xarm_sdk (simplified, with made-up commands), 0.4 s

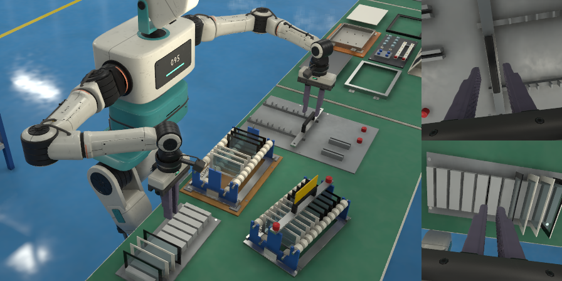R 364 -352 135, 0 1 -100, 0 -100 -1, 15. L 487 414 89, 0 0 -100, -100 0 0, 37. Base. Camera 937 -1163 1116, -39 70 -60, 86 51 3
right.set_servo_cartesian([364.0, -352.0, 134.8, -179.6, 0.1, 0.0])
right.set_gripper_position(100)
left.set_servo_cartesian([487.2, 414.5, 89.3, -179.9, 0.0, -90.0])
left.set_gripper_position(247)
base.move(0.0, 0.0, 0.0)

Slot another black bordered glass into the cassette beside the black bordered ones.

right.set_servo_cartesian([363.9, -399.9, 106.3, -180.1, 0.1, 0.0])
left.set_servo_cartesian([487.5, 414.7, 89.3, -180.0, 0.0, -90.0])
